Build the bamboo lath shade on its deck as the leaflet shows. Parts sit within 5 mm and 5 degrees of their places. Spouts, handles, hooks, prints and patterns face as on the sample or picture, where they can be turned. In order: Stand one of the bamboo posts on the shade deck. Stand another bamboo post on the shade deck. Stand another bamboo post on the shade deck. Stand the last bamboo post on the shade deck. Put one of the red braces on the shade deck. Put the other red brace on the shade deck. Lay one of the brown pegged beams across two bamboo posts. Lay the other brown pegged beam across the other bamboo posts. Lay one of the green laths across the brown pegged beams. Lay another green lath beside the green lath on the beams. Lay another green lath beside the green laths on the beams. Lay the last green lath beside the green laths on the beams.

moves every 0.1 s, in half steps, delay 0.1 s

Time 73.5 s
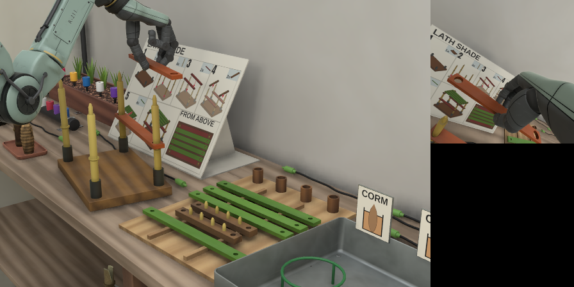C519 R462573626510599504589489544022t520534648i531575650m508575650r486551568e398574549

hold
hold
hold
hold
B497500500
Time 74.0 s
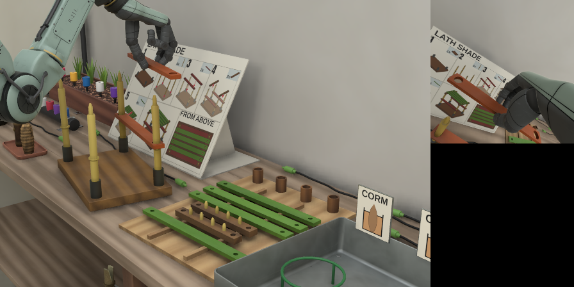C519 R462573626510599505589489544022t520534648i531575650m508575650r486551568e399574549

B489500500
B477500500
B466500500
R492492494 B456500500
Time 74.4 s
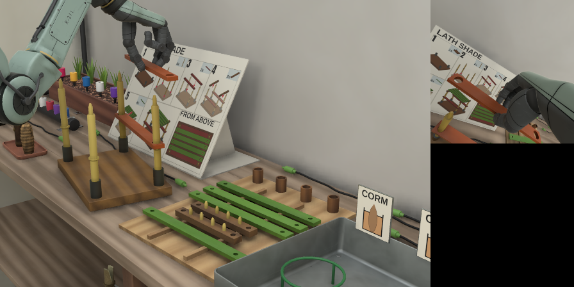C519 R458574623509599504589490544022t520534648i531575650m508575650r486551568e391574543

B450500500
B446500500
B445500500
B447500500
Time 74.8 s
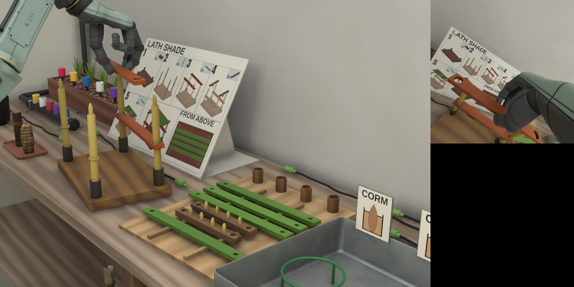C519 R438573609510599505589489544022t520534648i531575650m508575650r486551568e372574530

B452500500
B460500499
B469500499
B480500500
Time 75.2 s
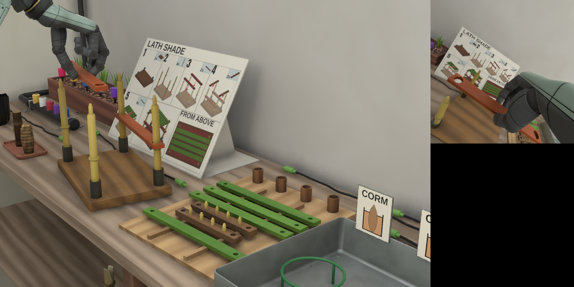C519 R422572596510599505589489544022t520534648i531575650m508575650r486551568e358574519

hold
hold
hold
hold
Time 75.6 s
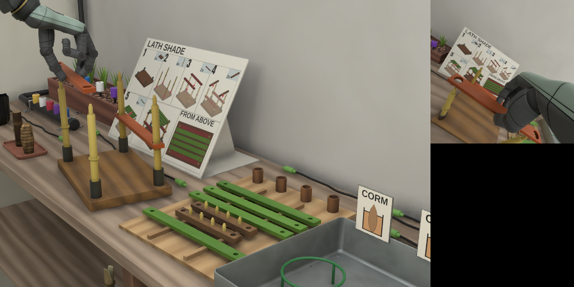C519 R420573595510599505589489544022t520534648i531575650m508575650r486551568e356574518

hold
hold
hold
hold
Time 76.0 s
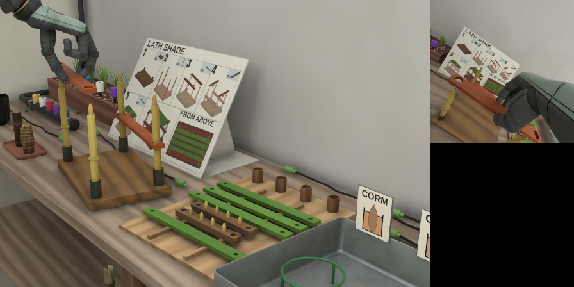C519 R420573595510599505589489544022t520534648i531575650m508575650r486551568e356574518

R503518500
R503536500497500500500
R500540500
R500536500499500499500
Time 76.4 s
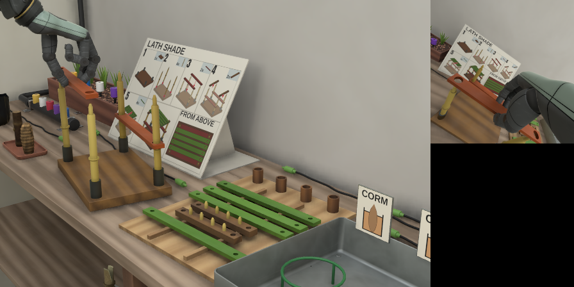C519 R420578595510599503589490544022t520534648i531575650m508575650r486551568e355576516

R500534500
R500530500
R500522500
R500516500
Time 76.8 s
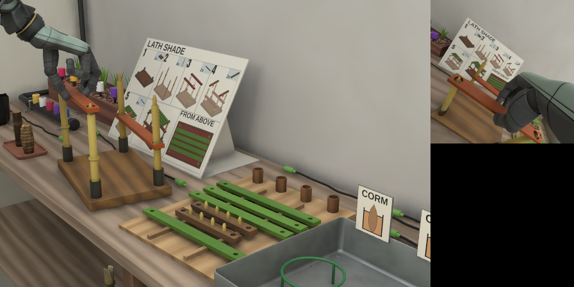C519 R420585595510599503589489544022t520534648i531575650m508575650r486551568e353578513

R499510499
hold
hold
hold
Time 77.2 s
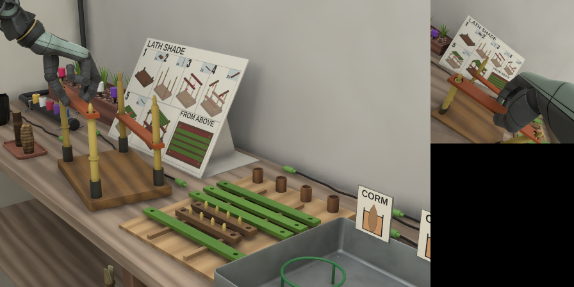C519 R420587595510599503589489544022t520534648i531575650m508575650r486551568e353578512

R499520501
R499542501500502500500
R499558501
R499564501
